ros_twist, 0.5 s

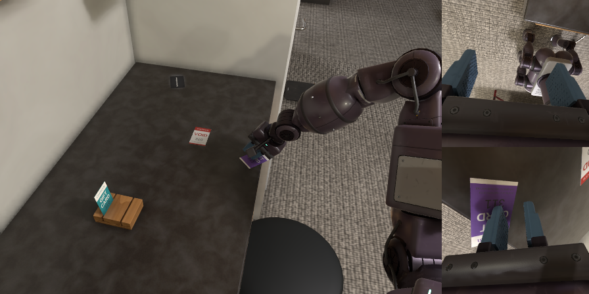R 574 -609 23, 54 -19 -82, 78 -28 57, 25. L 510 368 103, 0 0 -100, 0 -100 0, 94. Camera 528 200 770, 13 -72 -68, -98 -21 3

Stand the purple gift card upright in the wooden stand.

right_twist: {linear: {x: -0.040, y: 0.000, z: 0.055}, angular: {x: 0.04, y: -0.39, z: -0.01}}
right_gripper: {position: 0.026}
left_twist: {linear: {x: 0.000, y: 0.000, z: 0.000}, angular: {x: 0.00, y: 0.00, z: 0.00}}
left_gripper: {position: 0.094}
